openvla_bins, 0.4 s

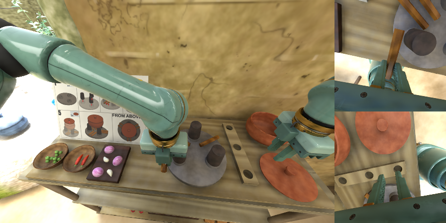R 330 124 355, 0 74 67, -9 67 -74, 23. L -8 152 361, -1 75 66, 100 7 -6, 17. Base. Head 5 41. Camera 1282, 0 -75 -66

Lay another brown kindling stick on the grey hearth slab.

128 128 128 128 128 128 53 186 134 119 128 128 128 22 128 128 128 128 128
